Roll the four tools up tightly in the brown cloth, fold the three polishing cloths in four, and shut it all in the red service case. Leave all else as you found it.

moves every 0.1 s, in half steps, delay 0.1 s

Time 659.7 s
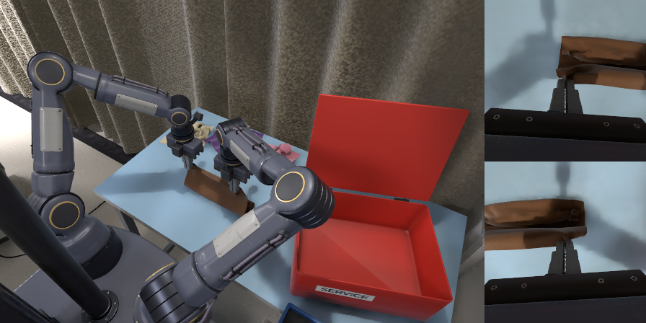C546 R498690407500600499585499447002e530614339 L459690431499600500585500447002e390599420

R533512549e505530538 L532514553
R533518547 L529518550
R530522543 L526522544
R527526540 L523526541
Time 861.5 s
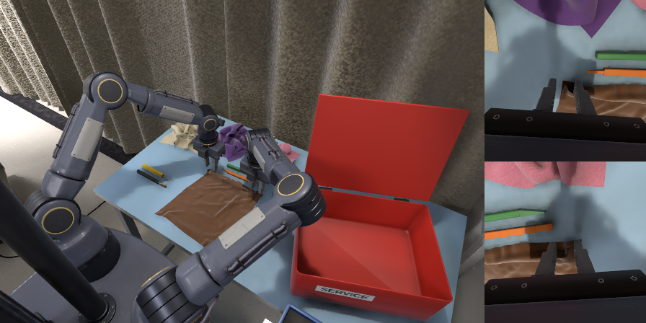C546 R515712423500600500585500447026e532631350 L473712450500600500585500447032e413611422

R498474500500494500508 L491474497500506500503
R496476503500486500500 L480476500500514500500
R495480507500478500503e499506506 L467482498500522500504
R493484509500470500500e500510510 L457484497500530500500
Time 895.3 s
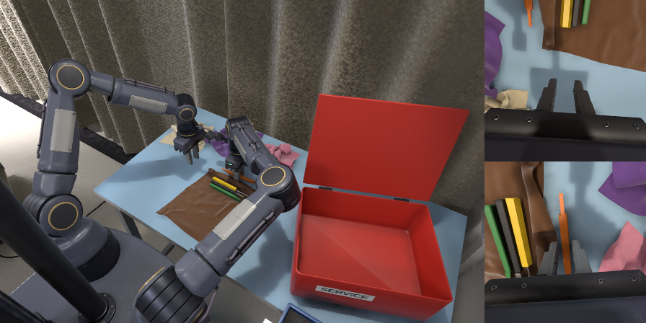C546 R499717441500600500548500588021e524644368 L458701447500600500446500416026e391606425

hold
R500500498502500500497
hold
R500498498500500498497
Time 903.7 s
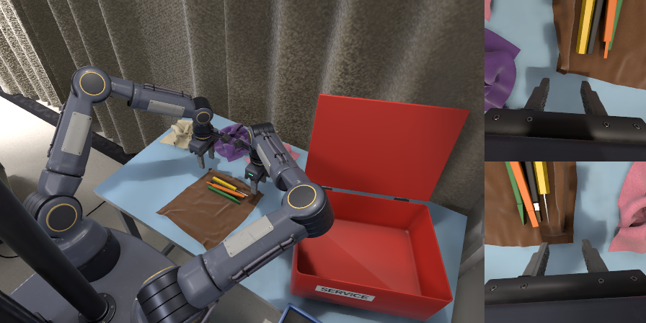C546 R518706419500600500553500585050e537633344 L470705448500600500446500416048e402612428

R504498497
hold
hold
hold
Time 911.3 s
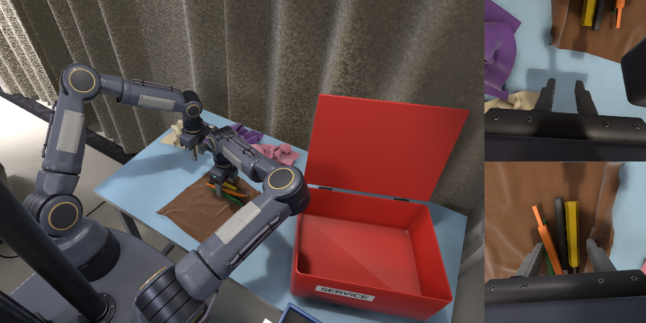C546 R488715426500600500553500585065e528638361 L461704454500600499447500415030e395611428

hold
R500498498500500500497
hold
R498498498500500500497
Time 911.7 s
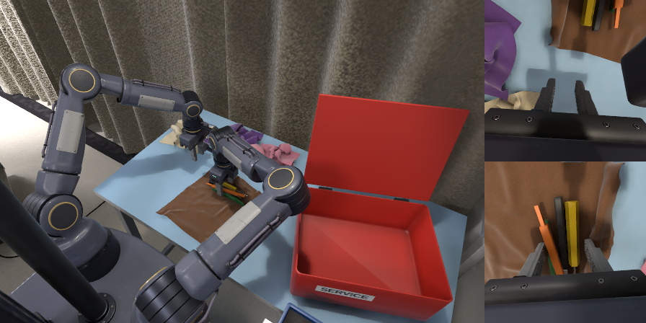C546 R488715426500600500553500585059e528638361 L461704454500600499447500415030e395611428

hold
R500500500502500500497
hold
R500498498500500500497
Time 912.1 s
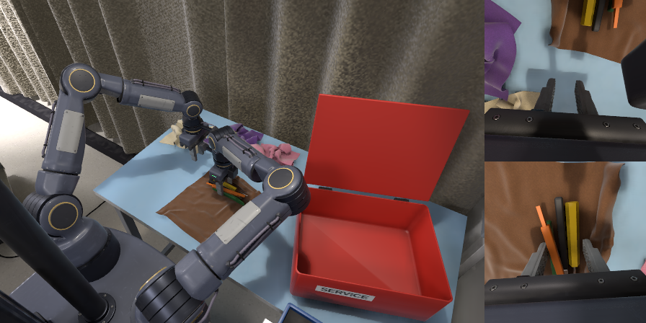C546 R488715426500600500553500585053e528638361 L461704454500600499447500415030e395611428

hold
R498498498500500500497
hold
R500500498
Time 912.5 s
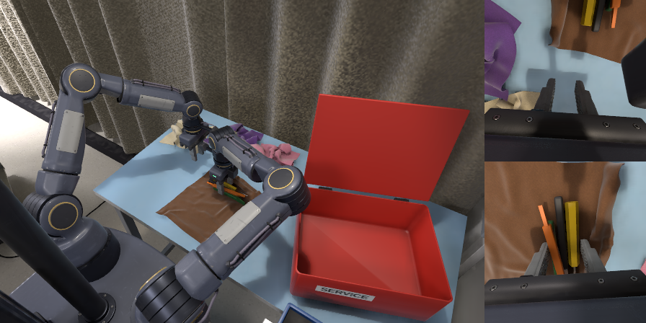C546 R488715426500600500553500585047e528638361 L461704454500600499447500415030e395611428

R500500498500500498497
hold
R500498500500502500500
R500498500
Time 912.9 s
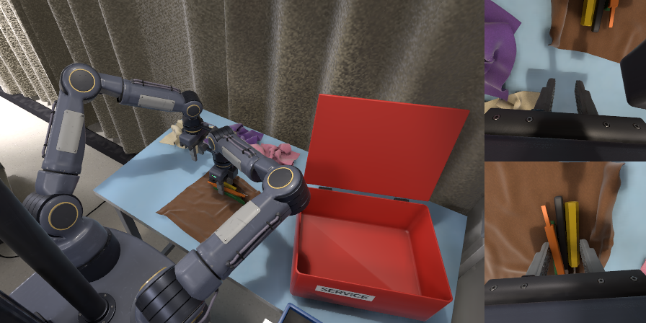C546 R488715426500600500553500585044e527638361 L461704454500600499447500415030e395611428

hold
hold
hold
R498494498
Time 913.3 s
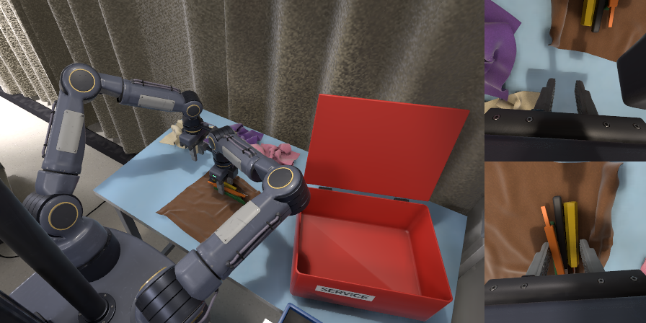C546 R488715426500600500554500584044e527638361 L461704454500600499447500415030e395611428

R498488498500500500494
R497480496
R497478494500498500493
R494480489500492500500
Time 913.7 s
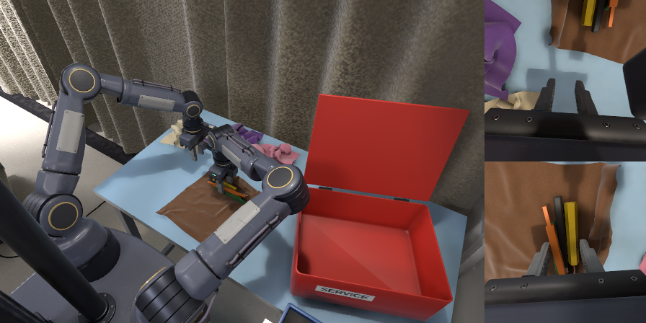C546 R487713426500600500554500584044e527637361 L461704454500600499447500415030e395611428

R493486485500490500500
R493494485500488500493
R494500487500490500500
R496506490500494500493
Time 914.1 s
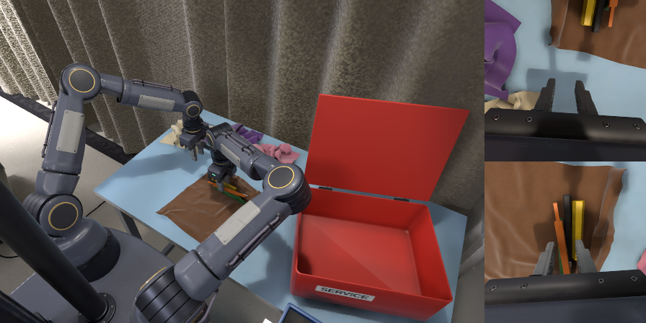C546 R486711424500600500547500588030e528634359 L461704454500600499447500415030e395611428

R499510494
R499510496500500500497
R500506498
hold
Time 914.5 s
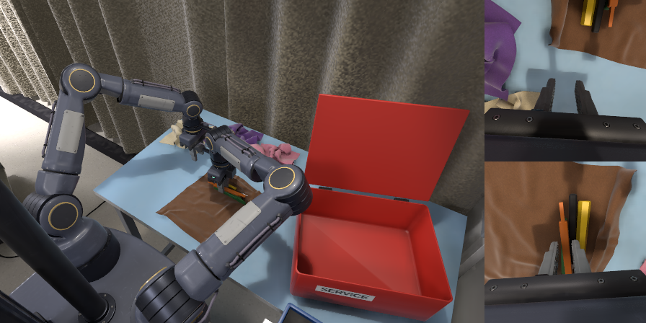C546 R486712423500600500546500589020e528635359 L461704454500600499447500415030e395611428

hold
hold
R498500498500500500497
hold
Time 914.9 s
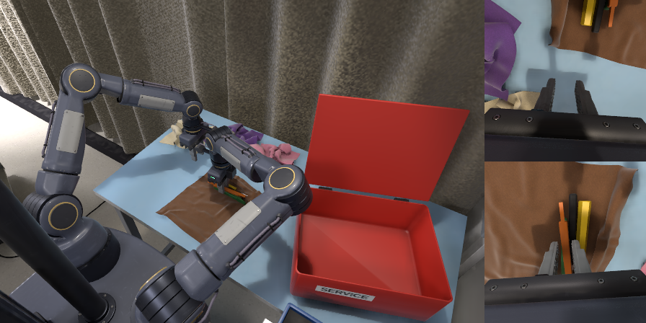C546 R486713423500600500546500589017e528635359 L461704454500600499447500415030e395611428

R500498498500500500497
hold
R500498498500500500497
hold
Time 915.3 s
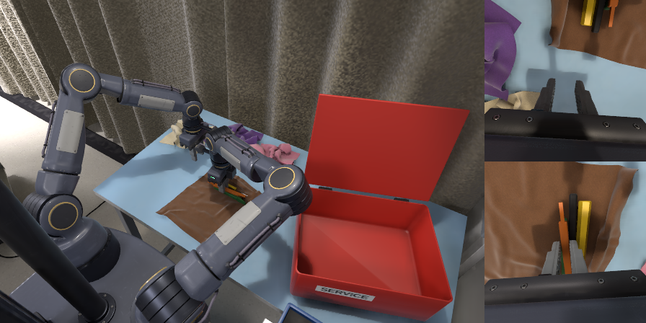C546 R486713423500600500546500589012e528635359 L461704454500600499447500415030e395611428

R498500498500500500497
hold
R500498498
hold
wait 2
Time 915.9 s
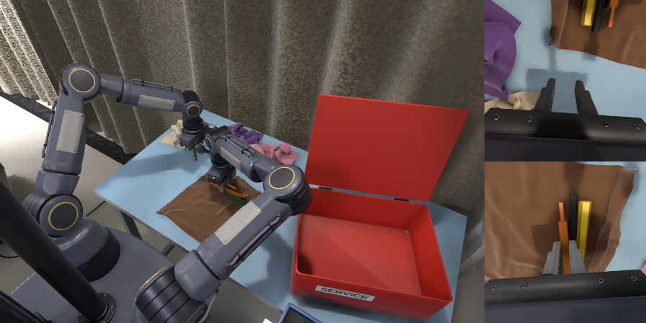C546 R486713423500600500546500589011e528635359 L461704454500600499447500415030e395611428

R500496498
R500492498
R497486496e502500498
R497484494e502500498
R496488487502504498500
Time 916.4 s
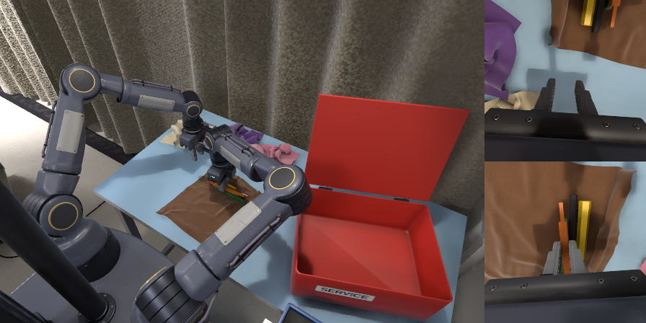C546 R486711422500600500546500589011e528635359 L461704454500600499447500415030e395611428

R493494481502506498500
R488498476500510500500
R488502476500510500500
R490506479500508500500
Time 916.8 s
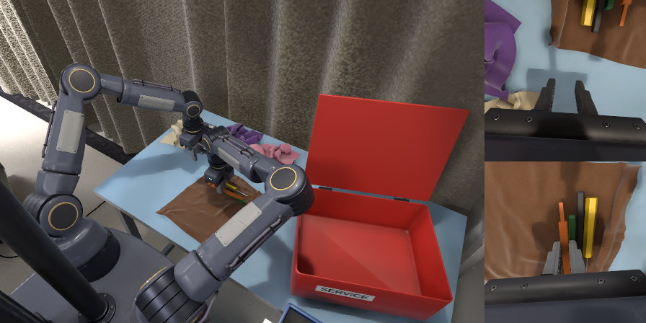C546 R484710419500600500550500586011e528633357 L461704454500600499447500415030e395611428

R494508487500504500500
R497512492
R497516496
R500514498
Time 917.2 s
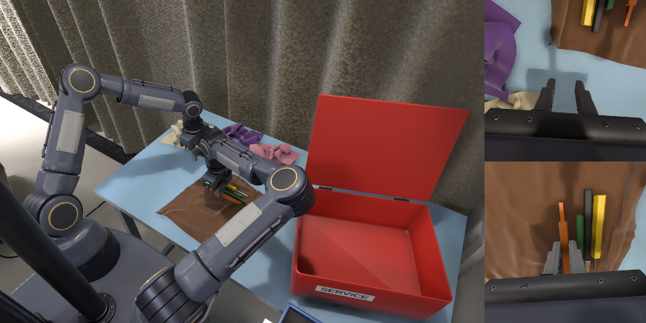C546 R483713417501600500553499585011e529633357 L461704454500600499447500415030e395611428

R500508498
R500504498
hold
hold
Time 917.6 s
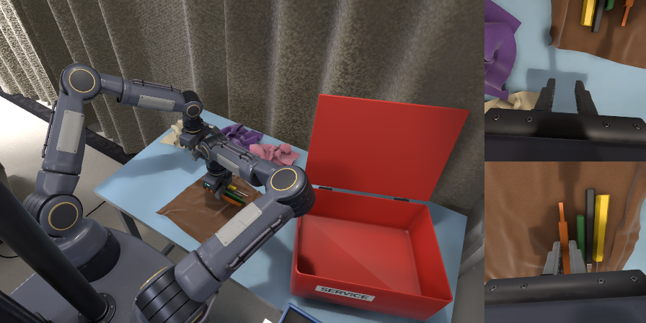C546 R483714417501600500553500585011e529634357 L461704454500600499447500415030e395611428

hold
R498500498500502500500
hold
R496502501
R496504501
R496504501
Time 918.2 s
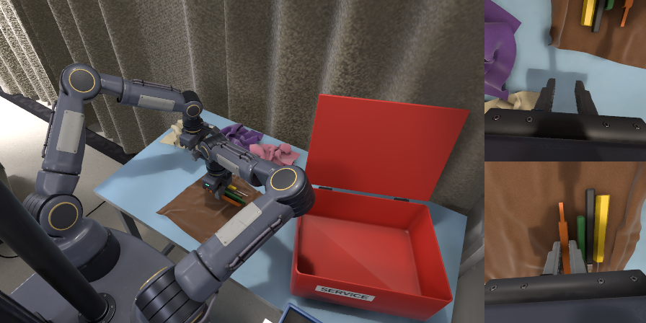C546 R483715417500600500553500585011e529634358 L461704454500600499447500415030e395611428

R498502498500500502500
R498500498
hold
hold
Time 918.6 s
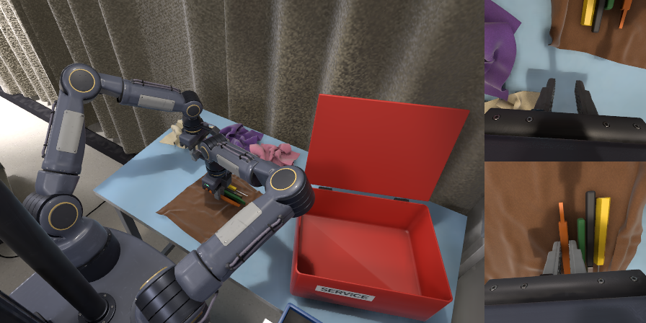C546 R482716417499600500554500584011e529634358 L461704454500600499447500415030e395611428

R500500498500500500505
hold
hold
hold
hold
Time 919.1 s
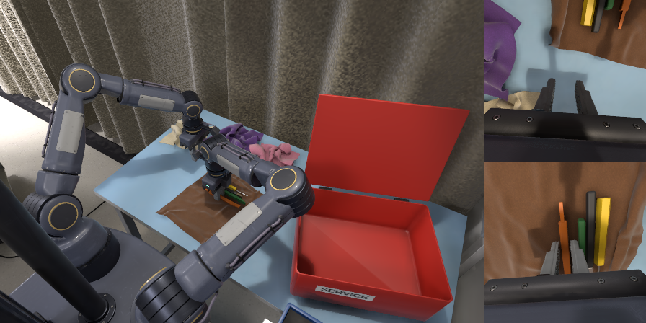C546 R482716417499600500554500584016e529635358 L461704454500600499447500415030e395611428

hold
R500492498
R500486498500500498500e500502500
R498480498
R500476498500500500496
R507474495
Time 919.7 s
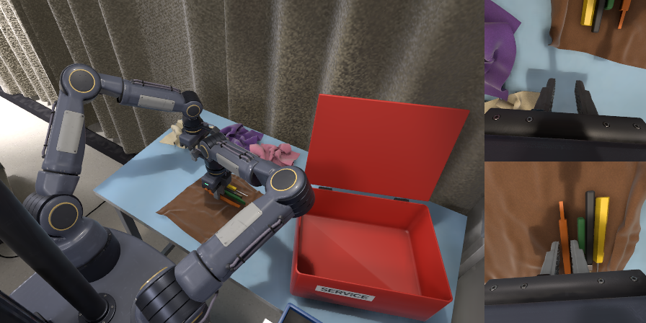C546 R482713417500600500553500584016e529633357 L461704454500600499447500415030e395611428

R518480489500500500493
R535488482
R551492477
R560496473
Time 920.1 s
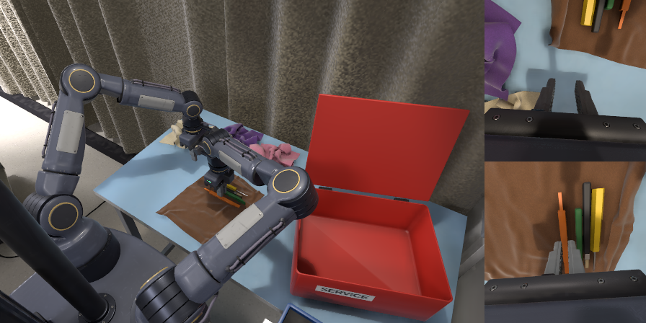C546 R488710415500600500553500585008e532631351 L461704454500600499447500415030e395611428

R562498473500500500497e527500455
R560498473e525504457
R558498474e521500458
R551502477e517502467
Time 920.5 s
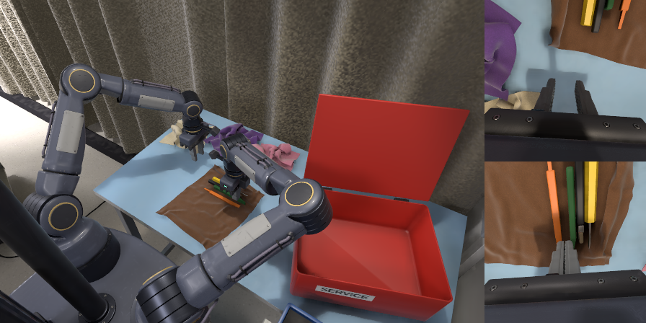C546 R500709410500600500553500585001e537631342 L461704454500600499447500415030e395611428

R541508481e514506473
R526514487
R515516491 L498498498
R505518495
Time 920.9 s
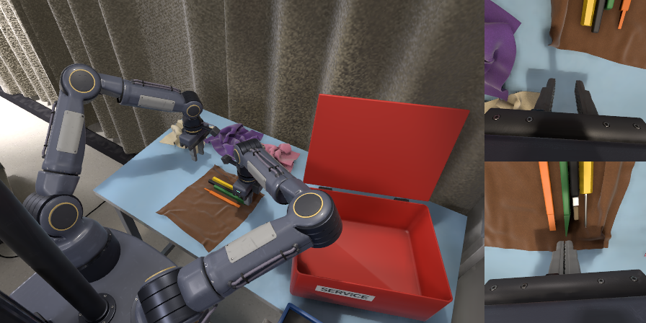C546 R508711406500600500553500585001e539632337 L461704454500600499447500415030e395611428

R502518498
R500514498
R498508498
hold
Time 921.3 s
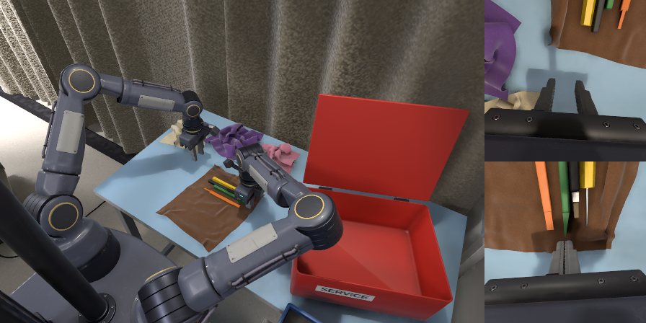C546 R509715406500600500553500585001e539633338 L461703454500600499447500415030e395611428

hold
hold
R496500501
R492500503
R491500506
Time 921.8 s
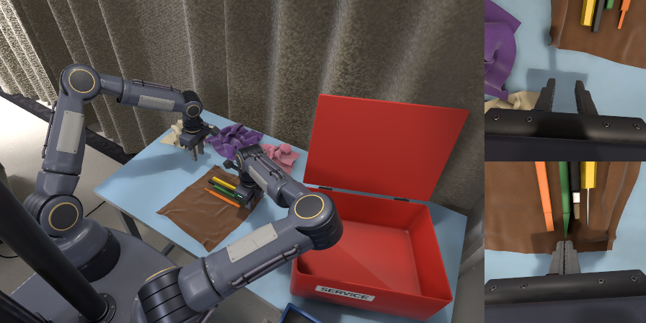C546 R508715406500600500553500585001e539633338 L461703454500600499447500415030e395611428

R489498506
R489498506
R489498506
R489500506
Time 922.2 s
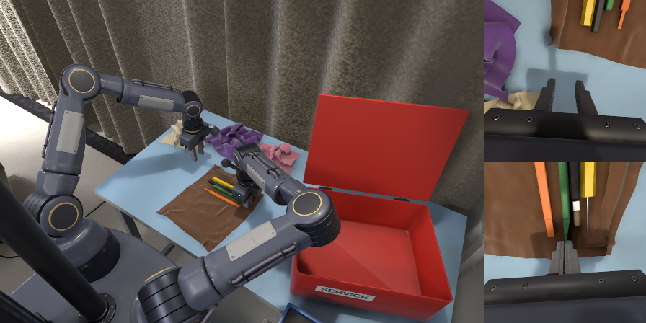C546 R506715408500600500553500585001e538633340 L461703454500600499447500415030e395611428

R487500506
R489500506
R490498504
R494498501
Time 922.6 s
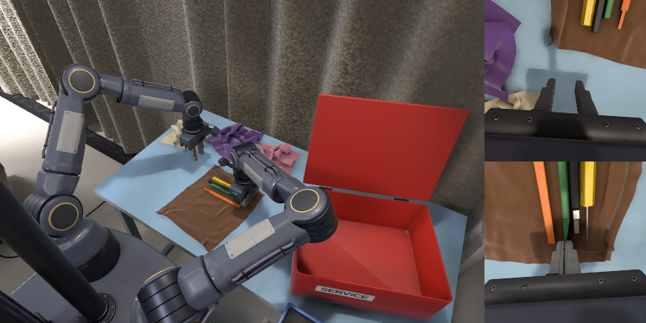C546 R504715409500600500554500584001e538633343 L461703454500600499447500415030e395611428

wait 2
R500498498
R502496498500500500506 L500498498
R505494495 L502498498
R509490494500502500508 L504500497502498500500
